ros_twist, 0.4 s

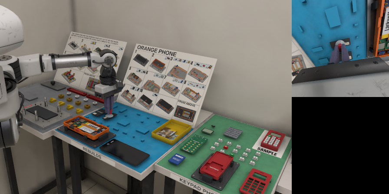R 753 104 40, 0 -2 -100, -100 3 0, 9. Base. Camera -25 -634 550, 75 53 -39, 59 -81 3

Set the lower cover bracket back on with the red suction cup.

twist: {linear: {x: -0.067, y: -0.036, z: 0.114}, angular: {x: 0.01, y: 0.01, z: 0.01}}
gripper: {position: 0.000}
cmd_vel: {linear: {x: 0.000, y: 0.000}, angular: {z: 0.000}}
